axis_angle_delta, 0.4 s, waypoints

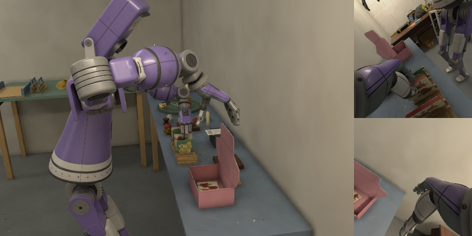R 391 -314 1228, 0 0 -100, 100 0 0, 96, tips 15 -12 123, 21 106 124, 4 106 125, -13 107 122. L 397 353 907, 0 0 -100, 1 100 0, 4, tips 15 -39 124, 23 -57 125, 6 -57 125, -10 -40 60. Base. Camera 113 -1343 1624, 14 93 -34, 99 -16 -3

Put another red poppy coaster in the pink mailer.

right position: 0.0 0.0 0.0
left position: 0.6 -2.1 5.7; rotation: 1.00 -0.07 -0.06 8.5; gripper: 0.1; thumb: 0.2 -2.0 -0.8; index: -0.2 1.0 -0.4; middle: -0.1 1.0 -0.4; ring: 0.0 -0.1 -0.3
